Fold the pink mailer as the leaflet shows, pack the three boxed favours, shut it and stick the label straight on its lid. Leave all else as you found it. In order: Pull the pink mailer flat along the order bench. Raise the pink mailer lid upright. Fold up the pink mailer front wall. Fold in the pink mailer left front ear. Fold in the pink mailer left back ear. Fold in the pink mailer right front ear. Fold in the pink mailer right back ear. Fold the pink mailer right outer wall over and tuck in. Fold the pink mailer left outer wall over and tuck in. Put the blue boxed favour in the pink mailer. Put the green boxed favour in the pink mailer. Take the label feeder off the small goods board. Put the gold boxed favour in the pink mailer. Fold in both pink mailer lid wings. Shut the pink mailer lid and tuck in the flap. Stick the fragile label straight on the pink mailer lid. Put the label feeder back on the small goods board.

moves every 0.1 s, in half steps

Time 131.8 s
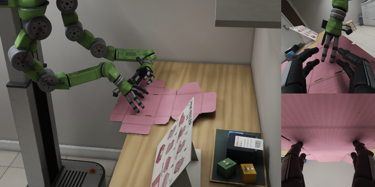C529 R496760703571570489516500599126t519425647i518574647m482574647r482426647e383713678 L496748734481520404417549526050t518533647i518467646m482468647r482533647e435714781

L519472493496492525500
R499524496503500506500t503508502 L526466492496490534500
R500524494502500511500 L533462491496490537500
R502526493505502523500 L537462493495490538500
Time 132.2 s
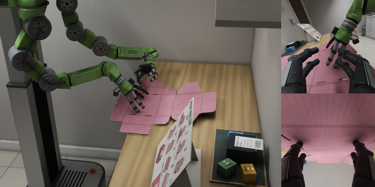C529 R497760703567573489516500599126t519425646i518575647m482574647r482426647e384712679 L502740733484513402406528519050t518533647i518467646m482468647r482533647e438712782

R503526494508502531500 L541462497496490539500
R503528494507500537500 L545464501496490539500
R502528496509500538500t503508503 L551466502495488538500
R502528496509502538500i500492502 L552470500496484537500
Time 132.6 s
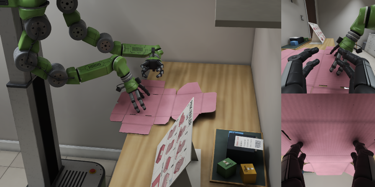C529 R498761703547588493516500599126t519425646i518574647m482574647r482426647e394709682 L512733733490505401401501510050t518533647i518467646m482468647r482533647e445708783

R499530496509502538500 L551476499499480534500
R499530496507502537500 L551482499500476533500
R497528494507502537500 L551484499501476530500
R496528496509502538500t503509503i500492503 L545488499499482523500
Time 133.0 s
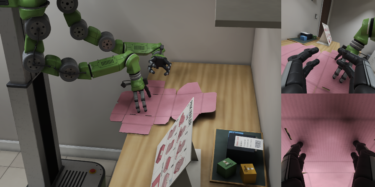C529 R499762703522597496516500599126t519425646i518575646m482574647r482426647e409703685 L523729733504504400403478495050t518533647i518467646m482468647r482533647e447706783

R496528496509502536500 L537494498500488514500
R494526497509502533500 L524500499501492507500
R493526496508502529500 L511500498500496503500
R490522495505502517500t502509503i500491504
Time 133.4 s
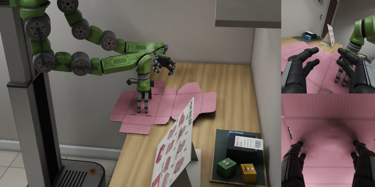C529 R500763703500600500516500599126t520426646i518574646m482574646r482426646e423696687 L528729733508504400404473491050t518533647i518467646m482468647r482533647e449704783

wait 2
Rt501508503
Rm500499501
Rt500508503
hold
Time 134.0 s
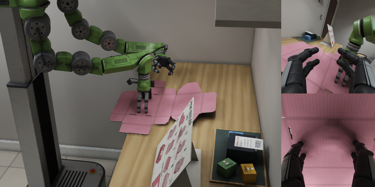C529 R500763703500600500516500599126t519426647i518574647m482575646r482426646e424695687 L528729733508504400404473491050t518533647i518467646m482468647r482533647e449705783

hold
hold
Rt500507503 L499498499
Rt500507502m500498501 L496498498
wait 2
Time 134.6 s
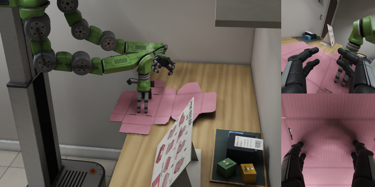C529 R500763703500600500517500599126t519426647i518574647m482575647r482426646e424695687 L527729733508504400404473491050t518533647i518467646m482468647r482533647e449705783

Rt500506502
hold
L503500497501496501500
L523504492507482516500
Ri500491502m500497500 L544508489509466530500
